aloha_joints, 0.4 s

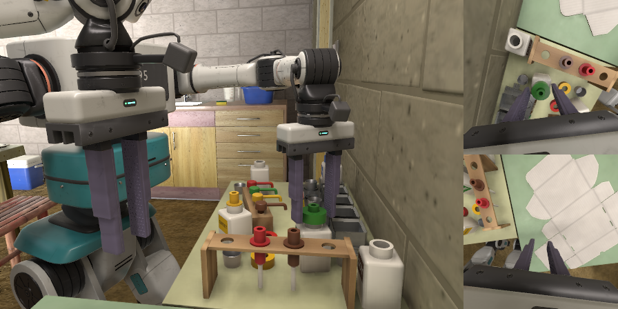R joints 108 69 -93 119 103 -99 51, 375 -306 184, 0 0 -100, 0 -100 0, 34. L joints 92 7 -91 68 -88 91 -165, 522 8 110, 0 0 -100, -71 -70 0, 58. Torso joints 327. Base. Camera 649 -574 359, -44 87 -23, 90 44 -3
[1.613, 0.124, -1.580, 1.189, -1.532, 1.586, -2.873, 0.45, 1.890, 1.204, -1.622, 2.079, 1.790, -1.730, 0.890, 0.26, 0.327, 0.000, 0.000, 0.000]

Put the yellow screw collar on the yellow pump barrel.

[1.631, 0.125, -1.569, 1.189, -1.520, 1.602, -2.872, 0.45, 1.890, 1.205, -1.622, 2.081, 1.790, -1.730, 0.890, 0.26, 0.327, 0.000, 0.000, 0.000]
